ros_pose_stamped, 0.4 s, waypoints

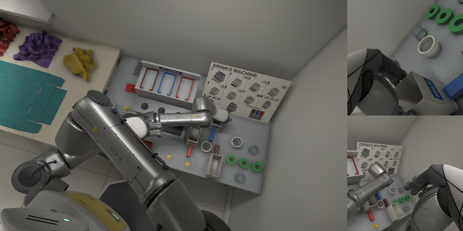R 407 4 599, 0 0 -100, 82 -57 0, 104, tips 9 -10 133, 25 112 135, 7 113 135, -11 113 131. L 783 -173 115, 24 7 -97, -29 96 0, 49, tips 13 -17 134, 26 -83 135, 7 -83 135, -11 -47 60. Base. Camera 328 -188 1271, 27 19 -94, 56 -83 0
right_pose: {position: {x: 0.4071, y: 0.0039, z: 0.5987}, orientation: {x: -0.887, y: -0.461, z: 0.000, w: 0.001}}
right_gripper: {position: 0.1037}
right_thumb: {thumb_x: 0.0088, thumb_y: -0.0100, thumb_z: 0.1331}
right_index: {index_x: 0.0249, index_y: 0.1122, index_z: 0.1349}
right_middle: {middle_x: 0.0065, middle_y: 0.1127, middle_z: 0.1353}
right_ring: {ring_x: -0.0114, ring_y: 0.1131, ring_z: 0.1313}
left_pose: {position: {x: 0.7825, y: -0.1731, z: 0.1150}, orientation: {x: -0.144, y: 0.982, z: 0.018, w: 0.124}}
left_gripper: {position: 0.0494}
left_thumb: {thumb_x: 0.0131, thumb_y: -0.0174, thumb_z: 0.1340}
left_index: {index_x: 0.0259, index_y: -0.0828, index_z: 0.1354}
left_middle: {middle_x: 0.0072, middle_y: -0.0830, middle_z: 0.1351}
left_ring: {ring_x: -0.0111, ring_y: -0.0470, ring_z: 0.0600}
base: {forward: 0.0000, left: 0.0000, turn_left: 0.000}

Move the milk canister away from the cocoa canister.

right_pose: {position: {x: 0.4069, y: 0.0044, z: 0.5987}, orientation: {x: -0.887, y: -0.461, z: 0.000, w: 0.001}}
left_pose: {position: {x: 0.7834, y: -0.1737, z: 0.1029}, orientation: {x: -0.144, y: 0.982, z: 0.018, w: 0.124}}
left_gripper: {position: 0.0345}
left_thumb: {thumb_x: 0.0171, thumb_y: -0.0624, thumb_z: 0.1190}
left_index: {index_x: 0.0227, index_y: -0.0578, index_z: 0.1294}
left_middle: {middle_x: 0.0061, middle_y: -0.0593, middle_z: 0.1271}
left_ring: {ring_x: -0.0111, ring_y: -0.0471, ring_z: 0.0600}
base: {forward: 0.0001, left: -0.0002, turn_left: 0.000}
